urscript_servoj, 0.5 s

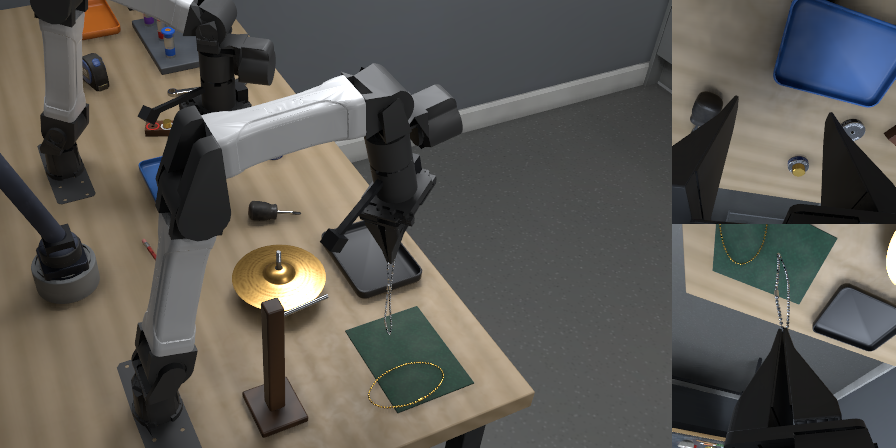R joints 0 13 73 81 91 -34, 402 -329 192, 23 -1 -97, -54 83 -14, 1. L joints 36 9 98 74 90 40, 268 112 108, -1 0 -100, -7 100 0, 75. Camera -54 -1042 986, 35 67 -66, 90 -43 3
servoj([-0.0084, 0.2337, 1.2694, 1.4054, 1.5798, -0.5996]) # right
rq_move(250) # right
servoj([0.6296, 0.1606, 1.7050, 1.2837, 1.5673, 0.7042]) # left
rq_move(0) # left

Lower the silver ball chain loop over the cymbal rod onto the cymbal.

servoj([0.2392, 0.0633, 1.4370, 1.4057, 1.5654, -0.2941]) # right
rq_move(255) # right
